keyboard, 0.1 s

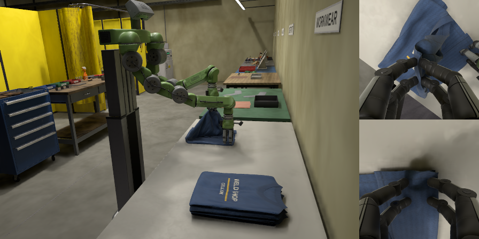R 279 627 1618, 0 100 1, -30 0 -95, 28, tips 19 -23 146, 18 21 145, -18 21 145, -18 -22 145. L 202 458 1800, 0 100 0, 46 0 -89, 0, tips 17 7 148, 18 -10 148, -18 -7 148, -18 10 148. Base. Camera 1448, -1 28 96, 100 5 0

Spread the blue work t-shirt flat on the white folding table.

R> x5 thumb 0 -1 0 index 0 2 1 middle 0 2 1 ring 0 -3 1 L> x1
